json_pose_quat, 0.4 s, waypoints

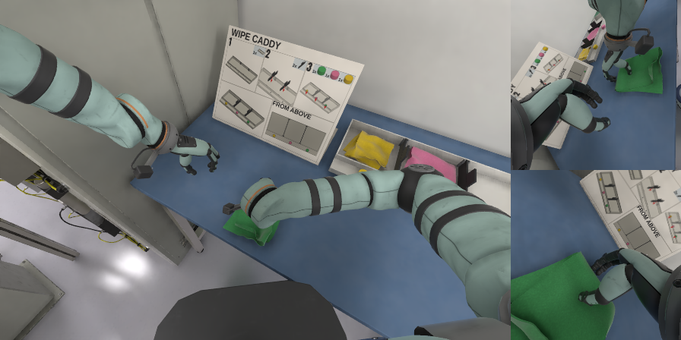R 397 -66 16, 0 -1 -100, 96 -28 0, 44, tips 13 11 105, 20 68 105, 5 68 105. L 437 83 133, 0 0 -100, -27 96 0, 28, tips 13 -19 104, 20 -60 105, 5 -60 105. Base. Camera 114 -8 577, 57 -7 -82, -11 -99 1
{"right": {"position": [0.397, -0.066, 0.016], "rotation": [0.002, 0.800, 0.600, -0.002], "gripper": 0.044, "thumb": [0.013, 0.011, 0.105], "index": [0.020, 0.068, 0.105], "middle": [0.005, 0.068, 0.105]}, "left": {"position": [0.437, 0.083, 0.133], "rotation": [0.001, -0.137, 0.991, 0.001], "gripper": 0.028, "thumb": [0.013, -0.019, 0.104], "index": [0.020, -0.060, 0.105], "middle": [0.005, -0.060, 0.105]}, "base": [0.000, 0.000, 0.000]}

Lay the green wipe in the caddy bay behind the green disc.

{"right": {"position": [0.397, -0.066, 0.012], "rotation": [0.001, 0.799, 0.601, 0.000], "index": [0.020, 0.067, 0.105], "middle": [0.005, 0.067, 0.105]}}
